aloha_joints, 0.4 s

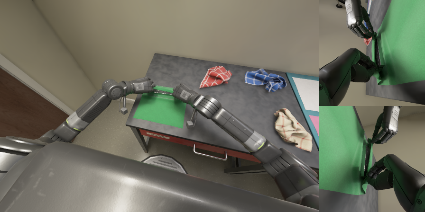R joints 35 30 -60 111 18 -44 -15, 472 3 885, 66 3 -75, 20 96 21, 1, tips 15 40 124, 21 56 125, 4 56 125, -13 50 122, -28 52 109. L joints 9 39 -20 115 54 -43 -59, 471 175 886, 66 -2 -75, -22 95 -22, 0, tips 14 -52 120, 22 -58 127, 4 -49 122, -13 -49 122, -28 -52 110. Torso joints 333. Base. Head 14 58. Camera 66 17 1409, 50 13 -86, 24 -97 0
[0.153, 0.682, -0.345, 2.004, 0.941, -0.758, -1.035, 0.00, 0.014, -0.052, 0.120, 0.022, -0.058, 0.127, 0.004, -0.049, 0.122, -0.013, -0.049, 0.122, -0.028, -0.052, 0.110, 0.614, 0.515, -1.051, 1.937, 0.306, -0.770, -0.256, 0.01, 0.015, 0.040, 0.124, 0.021, 0.056, 0.125, 0.004, 0.056, 0.125, -0.013, 0.050, 0.122, -0.028, 0.052, 0.109, 0.333, 0.000, 0.000, 0.000, 0.238, 1.009]

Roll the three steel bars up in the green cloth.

[0.094, 0.685, -0.347, 1.999, 0.933, -0.662, -1.094, 0.00, 0.020, -0.075, 0.105, 0.020, -0.033, 0.116, 0.005, -0.047, 0.121, -0.013, -0.049, 0.122, -0.028, -0.051, 0.110, 0.548, 0.518, -1.043, 1.938, 0.199, -0.713, -0.251, 0.00, 0.016, 0.046, 0.122, 0.021, 0.052, 0.124, 0.004, 0.052, 0.125, -0.013, 0.049, 0.122, -0.027, 0.051, 0.109, 0.333, 0.000, 0.000, 0.000, 0.238, 1.009]
